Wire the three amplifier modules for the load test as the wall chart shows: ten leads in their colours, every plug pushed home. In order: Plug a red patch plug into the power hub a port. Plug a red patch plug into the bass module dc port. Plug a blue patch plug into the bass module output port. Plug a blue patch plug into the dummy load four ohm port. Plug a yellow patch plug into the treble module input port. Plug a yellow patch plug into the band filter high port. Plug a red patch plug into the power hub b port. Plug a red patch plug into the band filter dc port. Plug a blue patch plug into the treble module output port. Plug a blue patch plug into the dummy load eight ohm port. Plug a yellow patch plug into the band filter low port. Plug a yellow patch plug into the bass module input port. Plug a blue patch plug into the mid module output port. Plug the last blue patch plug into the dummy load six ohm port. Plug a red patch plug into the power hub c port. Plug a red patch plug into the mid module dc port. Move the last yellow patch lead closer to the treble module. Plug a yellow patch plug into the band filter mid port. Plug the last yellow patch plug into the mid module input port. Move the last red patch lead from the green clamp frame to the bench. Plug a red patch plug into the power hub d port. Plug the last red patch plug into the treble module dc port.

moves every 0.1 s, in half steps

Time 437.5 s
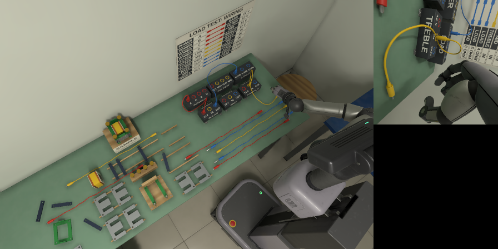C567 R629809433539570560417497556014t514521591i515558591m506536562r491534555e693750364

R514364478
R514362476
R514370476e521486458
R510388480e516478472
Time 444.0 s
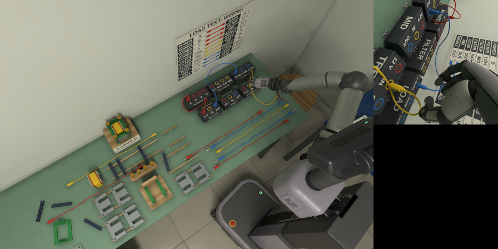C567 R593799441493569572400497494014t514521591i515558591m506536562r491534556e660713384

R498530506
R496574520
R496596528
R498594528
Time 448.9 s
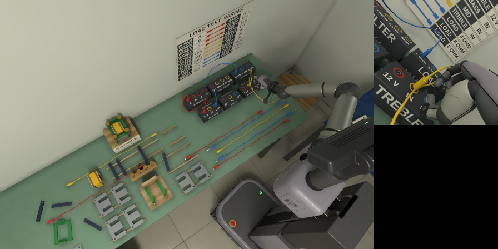C567 R598816448474591532453459578009t515524590i515554592m505536562r492534556e668736387

R498496502476532532500
R498496502476532532500
R500496500476534530500
R500496500476534530500
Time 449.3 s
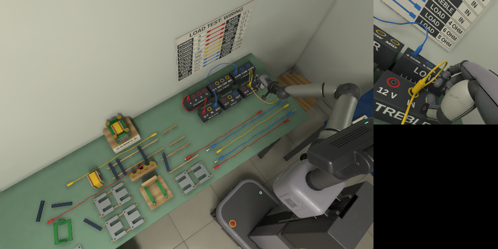C567 R597816448464590526474464590009t515524590i515554592m505536562r492534556e669737386

R500496500476534530500
R498498500476534530500
R498498500476534530500
R498498500478532530500
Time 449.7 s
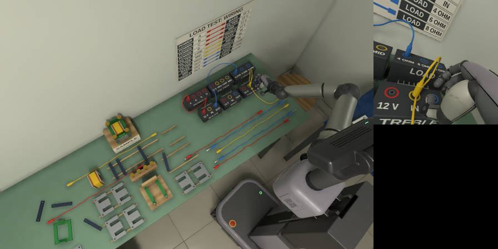C567 R597815448454586522497474596009t515524590i515554592m505536562r492534556e669738386

R498498500478532530500
R500498500478532530500
R500498498476532530500
R500498498478532528500
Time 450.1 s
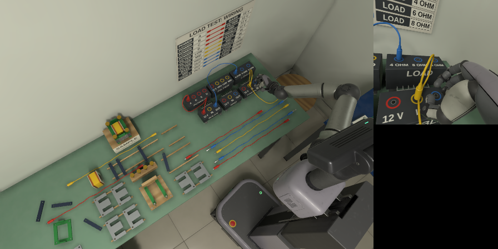C567 R597815448444580520517487598009t515524590i515554592m505536562r492534556e669738386

R498498498478530526500
R498498500482526524500
R498498500486518518500
hold
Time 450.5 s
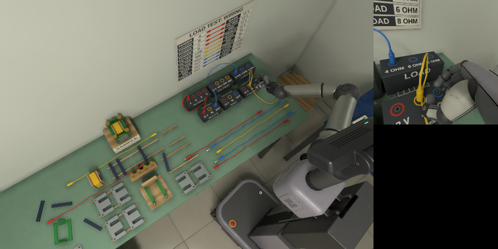C567 R596815449437575521530499595009t515524590i515554592m505536562r492534556e669739387

hold
R500498498500502500500
hold
hold
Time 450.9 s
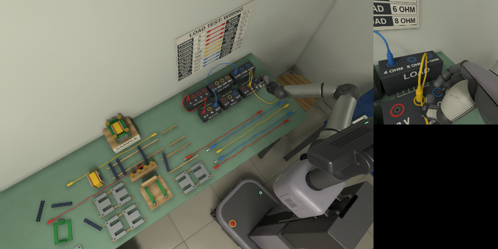C567 R596815449437574521532500595009t515524590i515554592m505536562r492534556e669739387

R498498498
R496500498
R488506502
R480514506
R474518508
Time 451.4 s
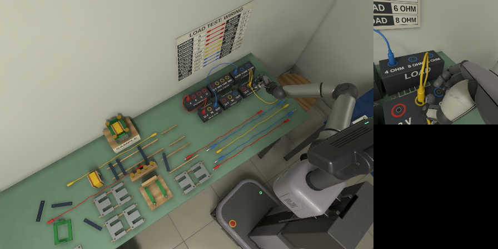C567 R595816449437574521532500595009t515524590i515554592m505536562r492534556e667738388

R472518508
R474516506
R478510504
R484506502
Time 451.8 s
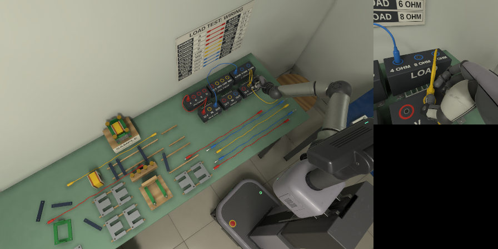C567 R591818450437574521532500595009t515524590i515554592m505536562r492534556e661738390

hold
hold
Rt500504500i501496500
Ri501495500
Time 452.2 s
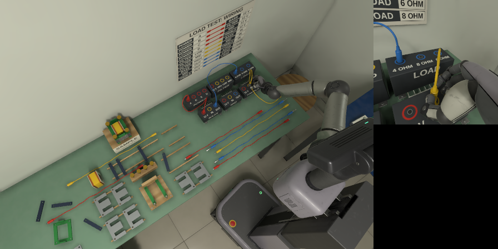C567 R590819451437574521532500595008t515525590i515554592m505536562r492534556e659739391

Rt500504500i501495500
Ri500495500
Rt500497500i500499499
Rt500504497i501494496m500500499r500500499
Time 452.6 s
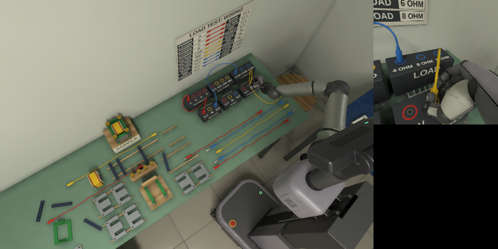C567 R590819451437574521532500595003t515527590i515549592m505536562r492534556e659739391

Rt501512493i502488492m500500497r500500497
Rt502516491i503485490
Rt502514493m500500497r500500498
Rt502514494i500487492m500500497r500500498
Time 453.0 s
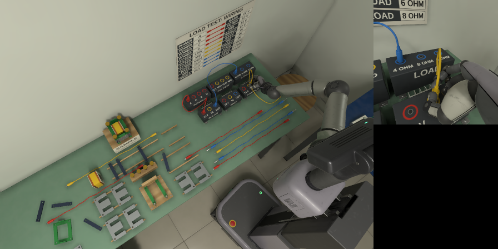C567 R590819451437574521532500595000t514529589i517547590m505536559r492534553e659739391

Rt503512495i501488494r500500498
Rt503513493i502487492m500500497r500500498
Rt503515492i503485490r500500498
Rt504516491i504485489m500500497r500500498
Rt504517490i504483488r500501498
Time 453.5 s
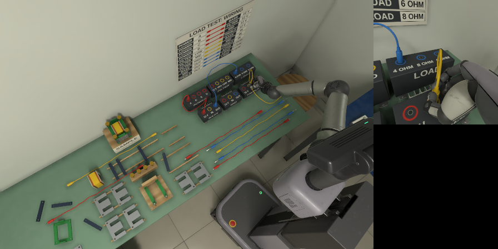C567 R590819451437574521532500595000t514529589i516547591m505536554r492534549e659738391

R500500496m500501498r500501498
R498506494
R496510492
R500514492r500501499
